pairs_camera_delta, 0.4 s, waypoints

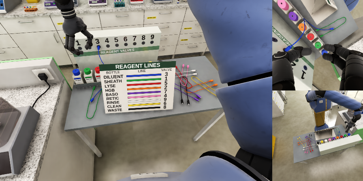R -296 -225 733, 6 67 74, -56 64 -53, 30, tips 0 -27 159, 15 26 160, -15 26 160. Base. Camera 1508, 0 -64 -77

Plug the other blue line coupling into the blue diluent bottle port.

position x=-36 y=+46 z=-26 rotation rx=-2.9 ry=-17.2 rz=-24.6 grip=+1 thumb thumb_x=+0 thumb_y=+0 thumb_z=+0 index index_x=+0 index_y=+1 index_z=+0 middle middle_x=+0 middle_y=+1 middle_z=+0 | base forward=+0 left=+0 turn_left=+0.0
